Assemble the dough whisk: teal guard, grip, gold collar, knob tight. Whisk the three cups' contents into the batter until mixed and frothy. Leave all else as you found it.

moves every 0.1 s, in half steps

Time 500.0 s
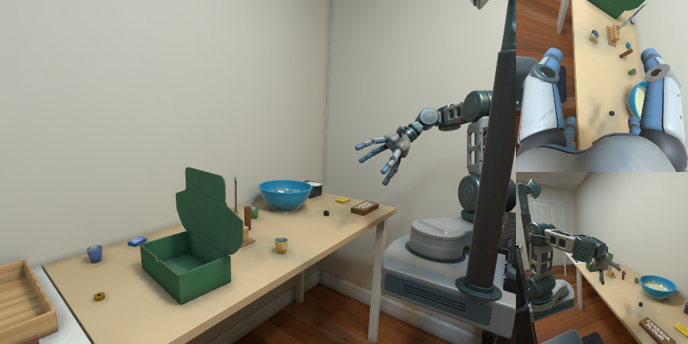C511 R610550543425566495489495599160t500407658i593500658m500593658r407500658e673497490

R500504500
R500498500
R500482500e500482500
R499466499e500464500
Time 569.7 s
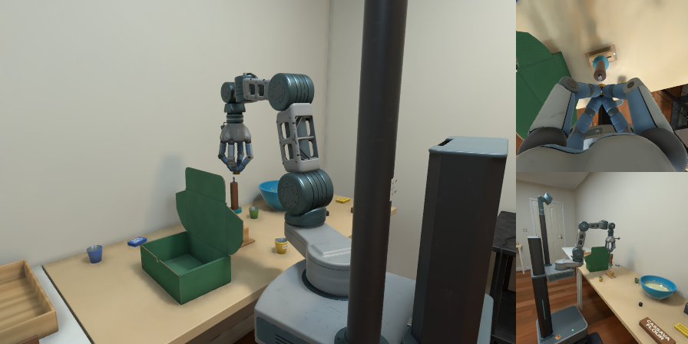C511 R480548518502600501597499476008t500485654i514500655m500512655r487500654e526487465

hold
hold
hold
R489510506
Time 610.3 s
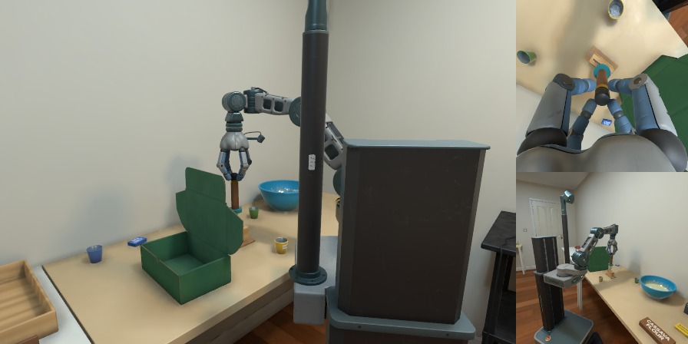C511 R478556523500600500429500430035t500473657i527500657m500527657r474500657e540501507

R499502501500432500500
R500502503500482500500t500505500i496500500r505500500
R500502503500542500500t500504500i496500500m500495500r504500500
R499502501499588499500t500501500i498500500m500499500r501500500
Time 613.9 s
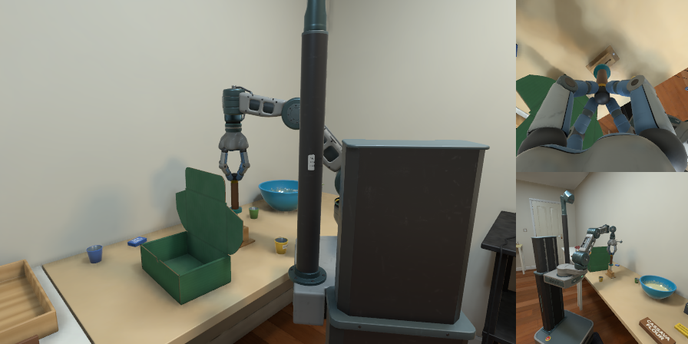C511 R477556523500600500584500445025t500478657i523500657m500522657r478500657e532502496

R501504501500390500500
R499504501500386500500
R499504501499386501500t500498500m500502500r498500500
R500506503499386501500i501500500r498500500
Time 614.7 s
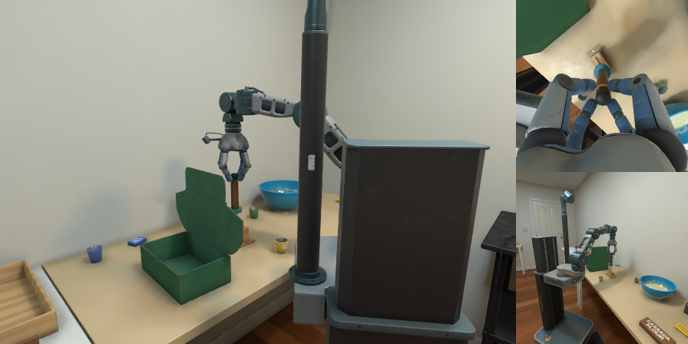C511 R477556523501600501547499588034t500473658i527500657m500527658r473500658e541503497

R501506501499386501500
R499502504497386500500
R497496506497386500500
R499500504497386500500e506476508
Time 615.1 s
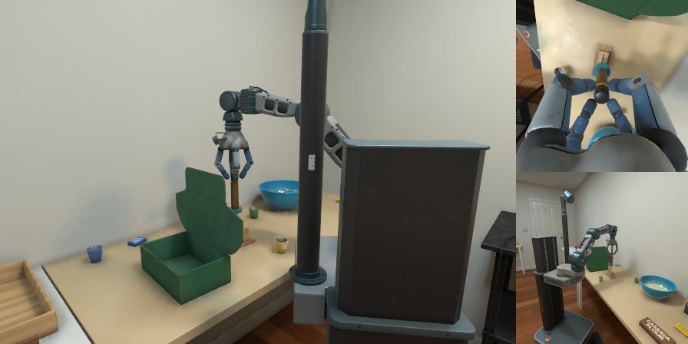C511 R477555524501600501467499594034t500473658i527500657m500527658r473500658e543503500

R500506500497386500500
R503502503497386500500
R503504506497386500500
R500504503497386500500
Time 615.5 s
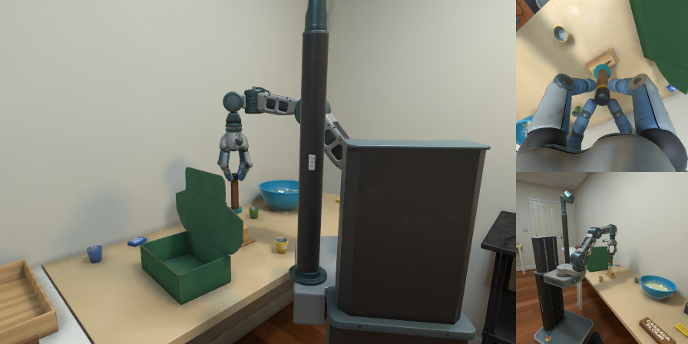C511 R478556523500600500408500539034t500473658i527500657m500527658r473500658e543501503

R497502503497386500500
R500502503499386499500
R500502503500386500500
R499504504500386500500
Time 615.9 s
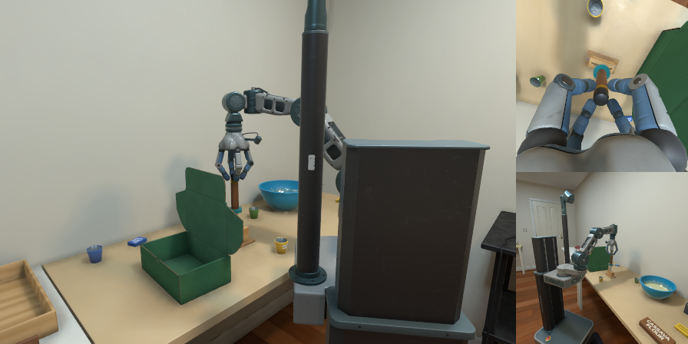C511 R478556523500600500409500458034t500473658i527500657m500527658r473500658e541501506

R499502504499386499500
R499502501499390499500t500505500i495500500m500495500r506500500
R499502501500428500500m500494500
R500502503500478500500t500505500i495500500m500494500r506500500
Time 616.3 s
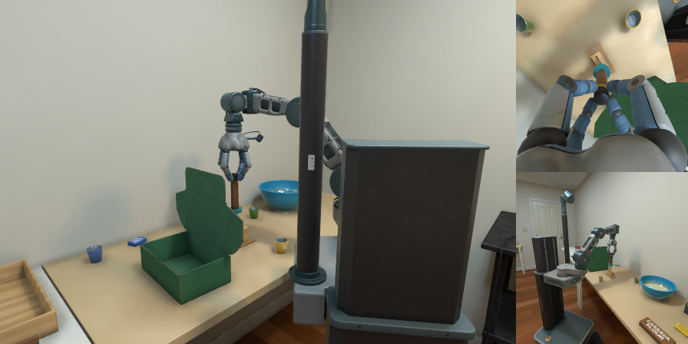C511 R478556523500600500451500413026t500477658i523500657m500522658r477500658e538501508

R500502503499538499500m500498500r502500500
R499502501499584499500t500507497i490500496m500489495r511500495
R500502503500608500500t500513493i480500490m500480489r521500489
R502502504500614500500t500514493i479500489m500478488r522500488
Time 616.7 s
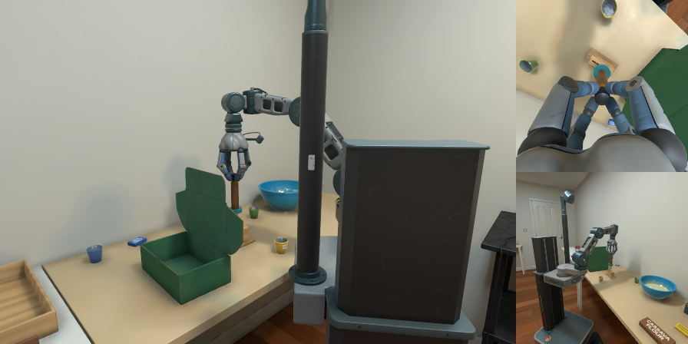C511 R478557523501600500411500455020t500480657i520500657m500520657r481500657e540501507

R499500504500616500500t500511494i482500490m500481490r519500490
R497500503500614500500t500510495i483500491m500482491r517500491
R499500501503614500500i484500491m500483491
R500498503503614500500
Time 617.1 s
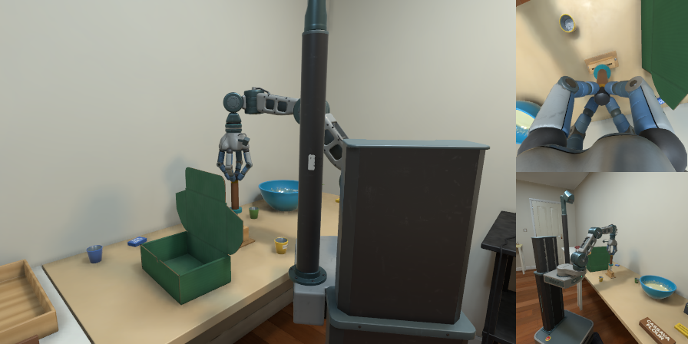C511 R478557523501600500407501536020t500480656i520500657m500520657r481500657e543500504

R497496503500614500500
R496496504500614500500
R496496504500614500500t500511495i483500491m500482490r518500490
R502502504500614500500
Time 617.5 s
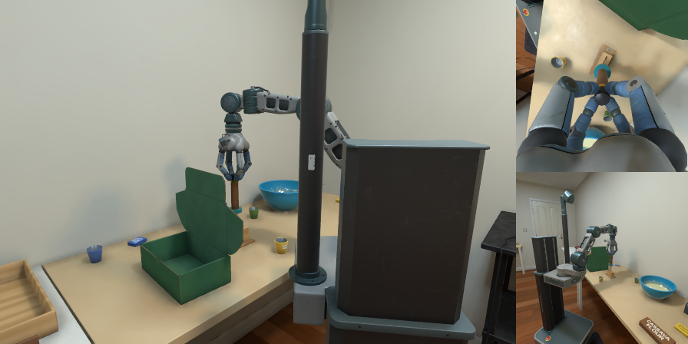C511 R478557523501600500463500593020t500480656i520500656m500520657r481500657e544499501

R499506501500614500500
R497504503500614500500e489514471
R499504507499614501500
R501506501500616503500
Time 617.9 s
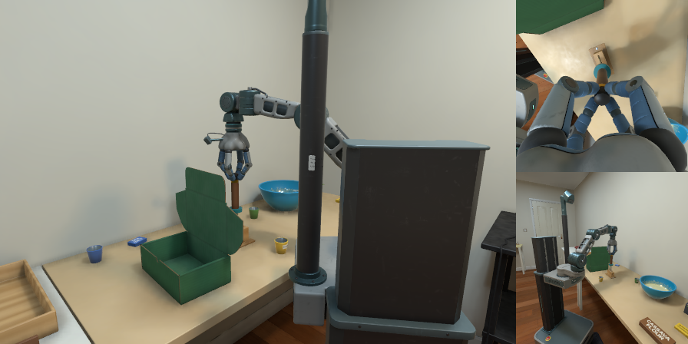C511 R478556523501600500544500590020t500480656i520500656m500520657r481500657e542504499

R497504500501614501500
R499504501500614500500
R501504501500614500500
R500506503501614499500
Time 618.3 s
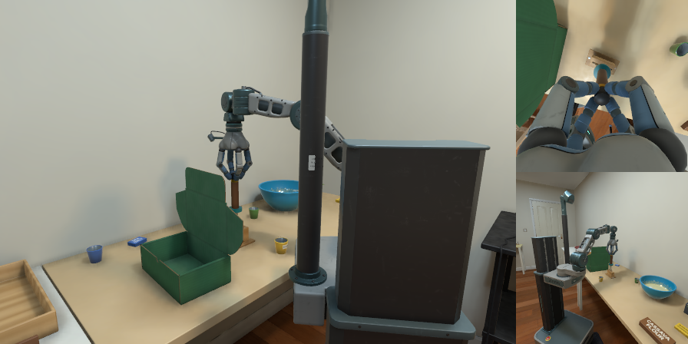C511 R478556523500600499596500528020t500480656i520500656m500520657r481500657e538503497

R499506501501614499500
R500504500501614499500
R501504501500614500500
R500504500500610500500e479484478
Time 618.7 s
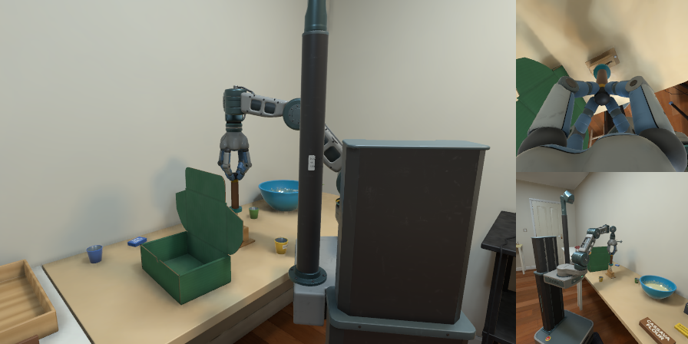C511 R478556523500600500586500449020t500480656i520500656m500520657r481500657e533502496

R499506501500572497500
R500504503500528497500
R501504501500504500500
R501504501
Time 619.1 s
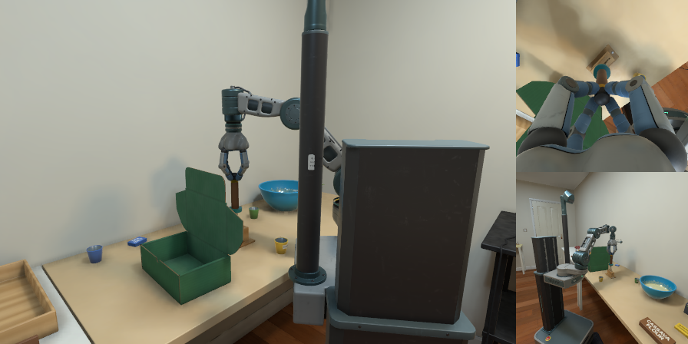C511 R478556523500600500572500431020t500480656i520500656m500520657r481500657e531502496

hold
hold
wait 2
Rt500507497i489500495m500488495r512500495
R499504501500492500500t500501499i498500499m500498499r502500499
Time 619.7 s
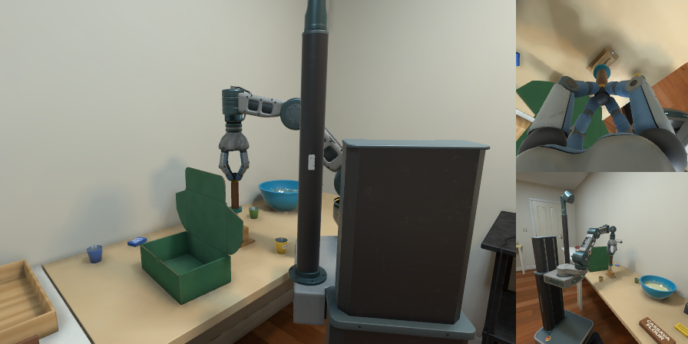C511 R478556523500600500573500431020t500480657i520500656m500520657r481500657e531502496

R500504503500452500500t500498500i502500500m500502500r498500500
R500504503500410500500t500496500i504500500m500504500r496500500
R501502501500390500500t500496500i504500500
R500504500499386501500m500503500r497500500
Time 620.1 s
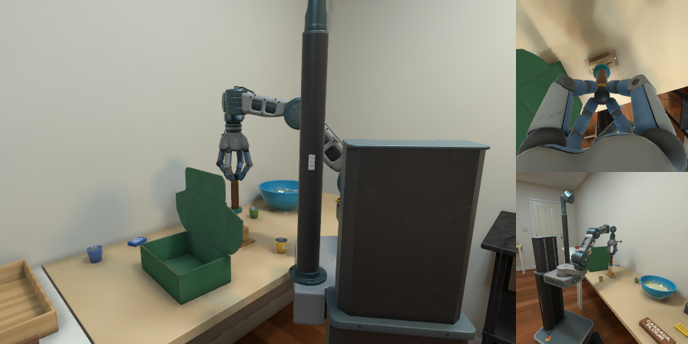C511 R478556523501600500597499477028t500476657i524500657m500523657r477500657e534502496

R499504501499386501500i501500500r497500500
R500506503499386501500t500499500i501500500m500502500
R500506503499386501500t500499500i501500500m500502500r498500500
R500506503499386501500
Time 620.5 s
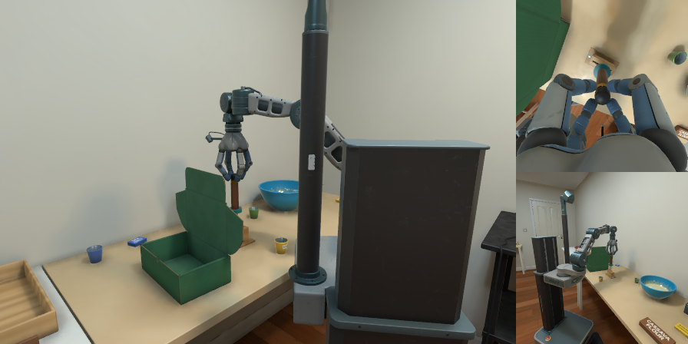C511 R477557523501600500582499557032t500474657i525500657m500526657r474500657e539503497

R500506503500386500500t500499500i501500500
R499506501500386500500
R499508501497386500500
R502502504496386502500
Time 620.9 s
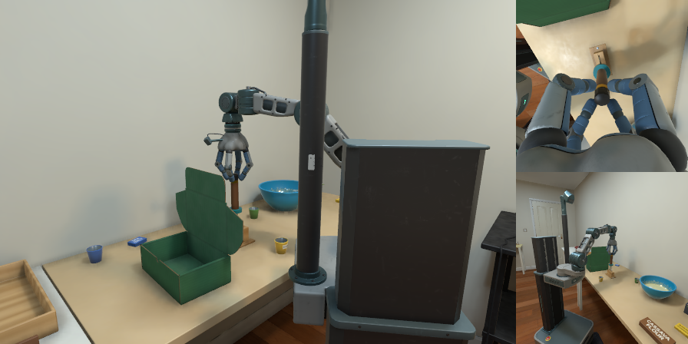C511 R477557523501600501514499599034t500474657i526500657m500527657r474500657e542502498

R500496506497386500500e513490506
R497498503499386501500
R500504500497386500500
R501504501497386500500
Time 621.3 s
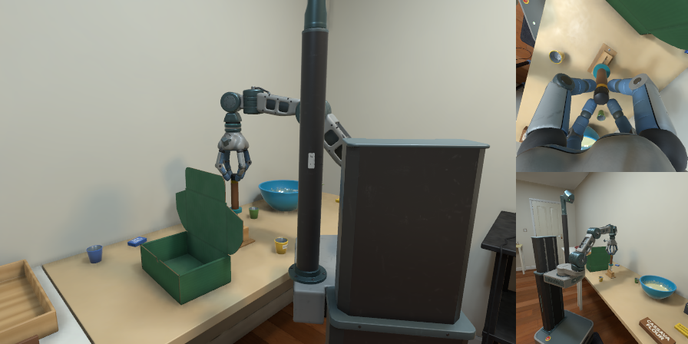C511 R477556523501600501436499577034t500474657i526500657m500527657r473500657e544501502

R502502504497386500500
R499504504497386500500
R499504501499386499500
R499502501499386499500
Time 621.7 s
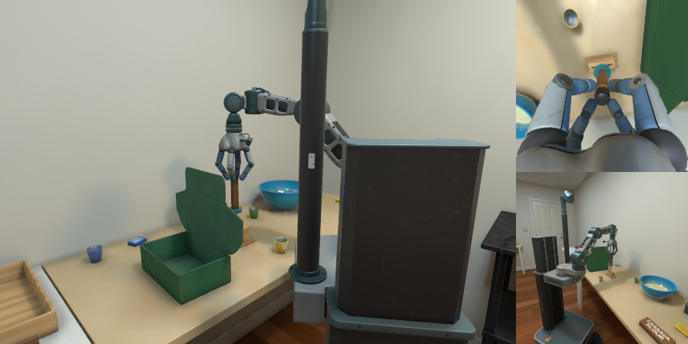C511 R478557523500600500400500505034t500474657i526500657m500527657r473500657e543501505

R500502503499386499500
R499502504499386499500
R500502503499384499500
R499502501499392501500t500503500i496500500m500496500r505500500
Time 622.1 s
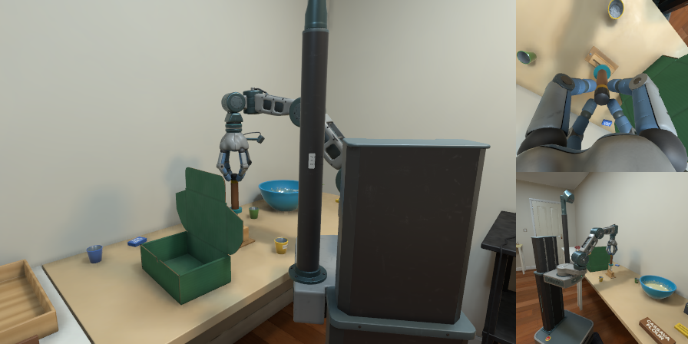C511 R478556523501600500429500429034t500474657i526500657m500527657r473500657e540501507

R499502501499432501500
R499502504500484500500t500503500m500496500r505500500
R499502504499544499500t500503501i496500501m500496500r504500500
R499502501499588499500t500503500m500496500r503500500
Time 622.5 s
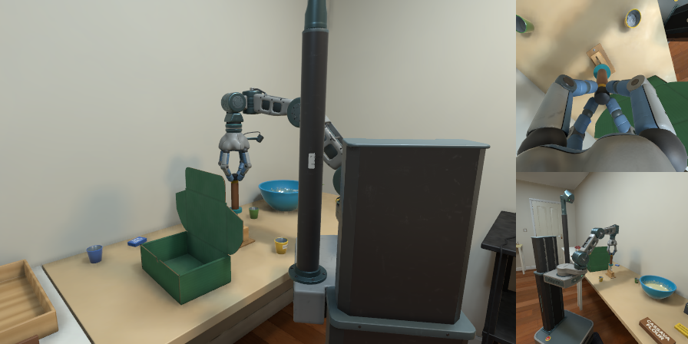C511 R477557523500600500443500418026t500477657i522500657m500522657r479500657e539501508

R500502503500610500500t500504500i497500500
R500502503501616499500t500505497i491500495m500491496r510500495
R500502503500616500500t500511494i481500489m500482490r520500489
R497502503500614500500t500512493i479500488m500480488r522500488
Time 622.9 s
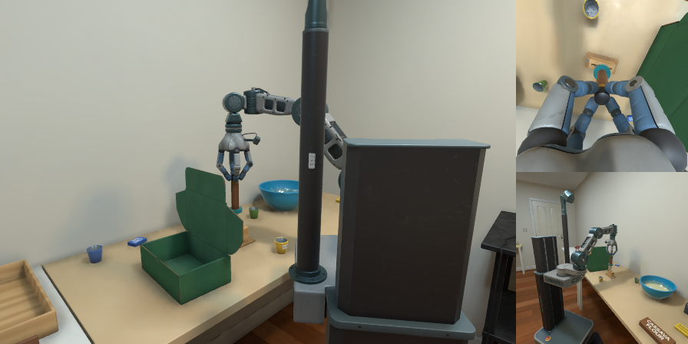C511 R478557523501600500401501485021t500479656i520500657m500520657r480500657e542501505

R499498504500614500500i480500489m500481489r520500489
R499498504500616500500t500513493i478500487m500479488r523500487
R497496503503616500500t500514493i477500487m500478487r524500486
R497494503503614500500i476500486m500477487r525500486
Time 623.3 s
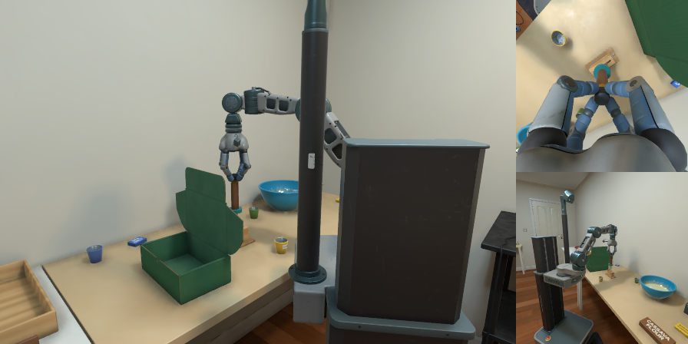C511 R478557523501600500423500564020t500480656i520500657m500519656r481500657e544500502

R497496503500614500500m500476486r526500485
R485488502500610508500e494494465
R497504500499614501500e491500468
R504510504496618499500
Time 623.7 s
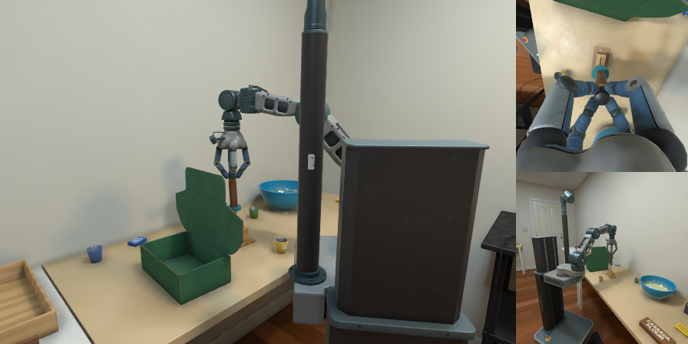C511 R476555522500600501493499600020t500480656i520500657m500519656r481500657e543504499

R510518509496618499500
R499506501500610500500
R500504500501584499500
R500504503501558501500
